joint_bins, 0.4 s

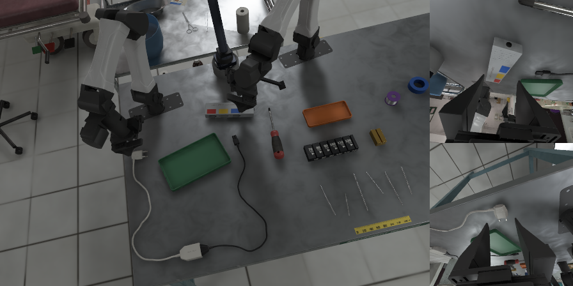R joints -39 -14 129 69 74 -114, 221 -422 62, 12 26 -96, -96 28 -4, 53. L joints 57 4 116 36 64 -45, 210 -20 64, -18 -54 -82, 95 -30 -1, 66. Camera 859 -240 1015, -49 8 -87, 34 93 -11

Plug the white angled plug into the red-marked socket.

123 143 141 114 111 118 179 126 131 142 125 129 104 224
